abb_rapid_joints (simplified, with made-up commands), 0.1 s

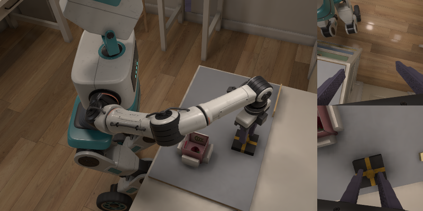R joints 123 31 -122 69 -60 89 -106, 555 -252 68, 0 -1 -100, 69 72 0, 36. L joints -9 140 39 88 142 -107 29, 355 305 270, 0 0 -100, 0 100 0, 128. Torso joints 200. Base. Camera 331 -881 1064, -8 61 -79, 100 4 -7
T_ROB_R: MoveAbsJ [122.8,30.9,-121.5,69.1,-59.9,88.7,-106.4], v10, fine, tool0;
T_ROB_R: g_MoveTo 35.7;
T_ROB_L: MoveAbsJ [-8.9,139.9,39.0,88.5,141.7,-107.4,29.2], v10, fine, tool0;
T_ROB_L: g_MoveTo 128.0;
Set_torso [199.7];
Set_base [0.0,0.0,0.0];

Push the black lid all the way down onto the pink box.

T_ROB_R: MoveAbsJ [121.6,31.5,-121.7,70.7,-60.8,86.9,-105.7], v150, fine, tool0;
Set_base [-0.1,0.0,0.0];
